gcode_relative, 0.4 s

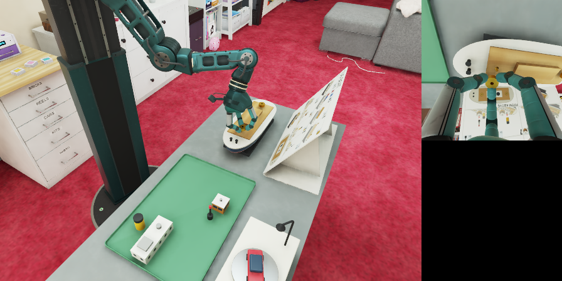R 458 259 898, 12 20 -97, 4 98 21, 19, tips 0 -17 152, 16 9 152, -16 9 152. Base. Camera 963 -355 1516, -56 51 -66, 67 74 1

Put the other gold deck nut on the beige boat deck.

G91 G1 X-9.7 Y8.9 Z-4.4 A-10.1 B5.8 C17.7 S4.8
M100 (index) 0.1 1.0 0.0
